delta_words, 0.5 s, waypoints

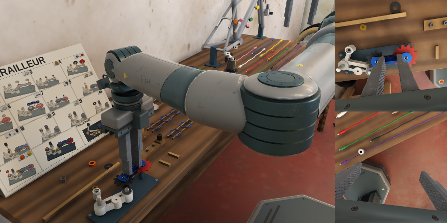R 606 314 1490, 0 100 0, 93 0 37, 128. L -87 476 628, 0 100 0, 56 0 83, 25. Base. Camera 1323, 0 46 89, 100 0 0

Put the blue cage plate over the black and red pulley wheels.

R right 0 L down 1 tipaway 0 open 15 B500500500
